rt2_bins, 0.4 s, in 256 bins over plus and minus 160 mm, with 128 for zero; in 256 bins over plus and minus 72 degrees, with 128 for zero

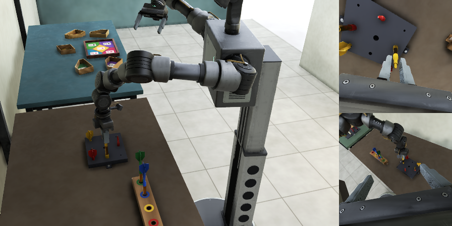R 403 -133 534, 38 69 -61, 87 -49 -1, 110. L 606 141 127, 0 0 -100, -41 91 0, 19. Base. Camera 452 1421 1077, -8 -84 -54, -100 9 2

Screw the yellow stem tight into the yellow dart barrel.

0 128 128 128 128 128 128 0 128 128 128 128 128 215 212 128 128 128
